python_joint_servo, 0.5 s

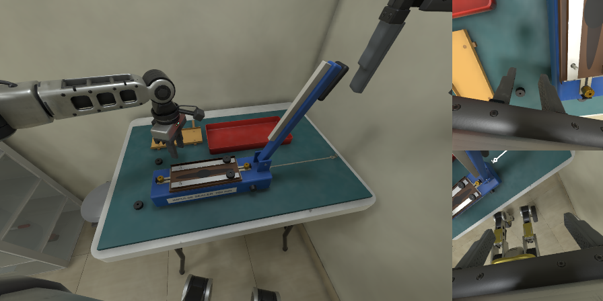R joints 143 44 -110 106 -50 98 -122, 358 -184 397, 0 0 -100, 0 -100 0, 110. L joints 82 48 -92 97 84 -83 -43, 462 225 103, 0 0 -100, -100 6 0, 37. Torso joints 362. Base. Head 9 47. Camera 119 13 495, 67 11 -73, 16 -99 0
right.servo_j([2.488, 0.766, -1.926, 1.841, -0.878, 1.713, -2.136])
right.gripper.move(0.110)
left.servo_j([1.439, 0.836, -1.603, 1.698, 1.466, -1.456, -0.758])
left.gripper.move(0.037)
torso.move(0.362)
base.move(0.000, 0.000, 0.000)
head.move(0.159, 0.818)

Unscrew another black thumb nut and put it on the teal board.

right.servo_j([2.489, 0.765, -1.925, 1.839, -0.877, 1.715, -2.137])
left.servo_j([1.512, 0.623, -1.616, 1.700, 1.508, -1.499, -1.646])
torso.move(0.361)
head.move(0.157, 0.816)
